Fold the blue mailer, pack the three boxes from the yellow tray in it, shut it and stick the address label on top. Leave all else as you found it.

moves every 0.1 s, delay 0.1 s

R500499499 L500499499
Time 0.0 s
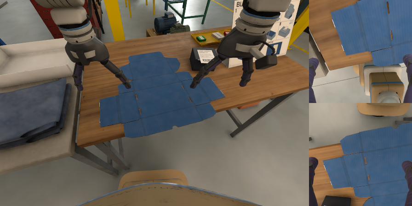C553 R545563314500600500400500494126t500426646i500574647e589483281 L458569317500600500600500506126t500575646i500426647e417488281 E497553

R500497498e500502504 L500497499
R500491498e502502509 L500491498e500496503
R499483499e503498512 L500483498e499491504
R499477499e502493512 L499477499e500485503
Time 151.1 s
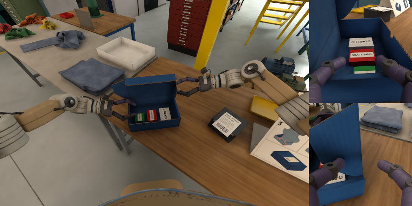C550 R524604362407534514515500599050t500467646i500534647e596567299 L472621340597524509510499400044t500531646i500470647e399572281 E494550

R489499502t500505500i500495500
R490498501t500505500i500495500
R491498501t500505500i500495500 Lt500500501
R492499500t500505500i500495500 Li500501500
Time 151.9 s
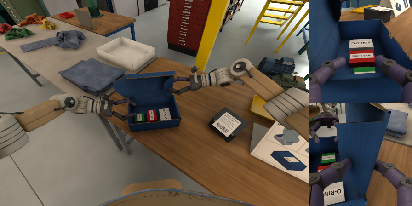C550 R516604363407534513514500599028t500478646i500523647e592567301 L472621340597524509510499400044t500530646i500470647e399572282 E494550

R491499500i500495500
R491499500i500494500
R493498500i500495500 Lt500501500
R496499500i500494500
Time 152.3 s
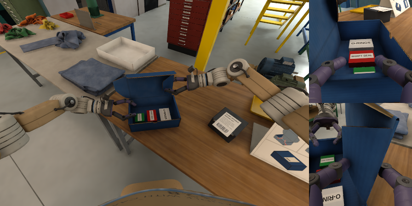C550 R513604363407534513514500599024t500476646i500517647e590568302 L472621340597524509510499400044t500530646i500470647e400572282 E494550

R499499501i500499499
Rt500511496i500485493
R499498501t500524491i500470483
Rt500522491
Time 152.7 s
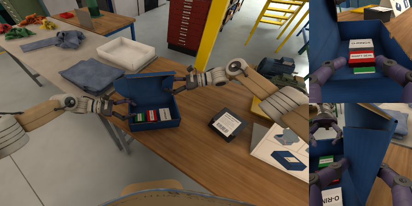C550 R513604364407534513514500599015t500479645i500511645e589567302 L472621340597524509510499400044t500531646i500470647e400572281 E494550

R500498500t500517493i500476486
Rt500517493i500476486 Lt500500501
Ri500475486
Rt500518492i500474484
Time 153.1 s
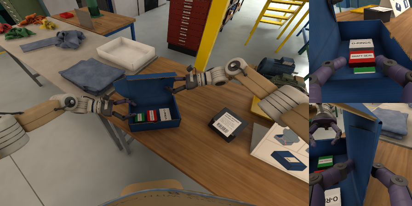C550 R513604365407534513514500599003t500485643i500505643e589566302 L472621340597524509510500400044t500531646i500470647e400572281 E494550

Rt500519491i500472483
Rt500521490i500471481
Ri500470480 Li500499500
Rt500522489i500469479
Rt500518492i500473484 Lt500500499
Rt500507497i500489495
Rt500499500i500501500
R500499499t500497500i500503500 Li500501500
Rt500497500
Lt500500501
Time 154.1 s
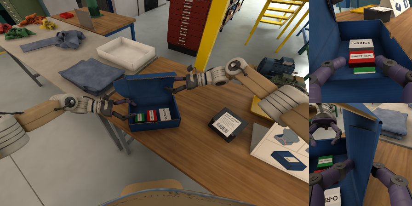C550 R513604365407534513514500599009t500482644i500508645e589566303 L472621340597524509510500400044t500530645i500470647e400572281 E494550

hold
hold
R500499498t500496500i500507500
R509499496t500485501i500520501
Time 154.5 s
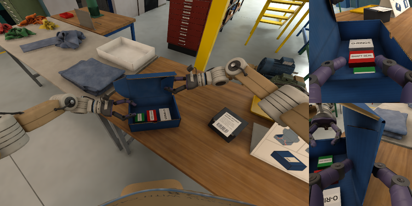C550 R513604365407534513514500599012t500480644i500509644e589566303 L472621340597524509510499400044t500530646i500470647e400572282 E494550

R521499494t500481502i500520502 Lt500501500
R532498492t500482501
R537498490t500488501
R535501485500498501500t500501500
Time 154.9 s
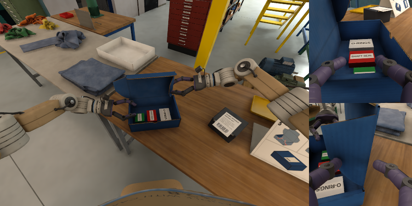C550 R526604362407534513514500599052t500460646i500528646e597566299 L472621340597524509510500400044t500531646i500470647e400572281 E494550

R528505479500496502500t500509500 L498507496
R510512472500491503500t500511500i500501500 L494500497
R491519464500487505500 L488491497500499500500t500505500i500496500
R476521465500486505500 L475485499500495500500i500495500
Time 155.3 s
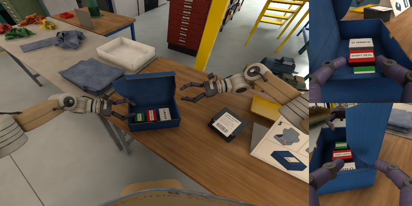C550 R532608353405531505505500600045t500468646i500529646e601566297 L470620340596525509510499400044t500531646i500470647e398571281 E494550

R472521470500487505500e473501513 L465482500501492501500
R476521479500490504500e470499513 L461483504500489502500t500501500i500498500
R483521488e471502511 L461484512500487502500
R491515495500498500500e479502506 L464484520499486502500t500499500
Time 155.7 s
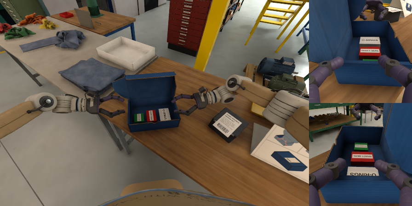C550 R522619342404524489488500599043t500470646i500530646e590569301 L454613343593527525526499403053t500535646i500466647e384570271 E494550

R497510497 L467484526499485503500
R500509497 L471484532499484503500
R500511497 L476485536499485503500
R501511498 L485486539499486503500
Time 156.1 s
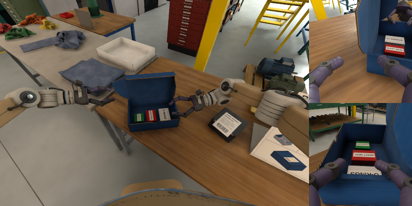C550 R521621342404523488487500599043t500470646i500530646e587569302 L442608355585531542544499410052t500535646i500466647e381568270 E494550

R501511497 L493486542500487503500
L510491526500492502500
L525496504
Ri500502501 L527499483500502500500e493508490
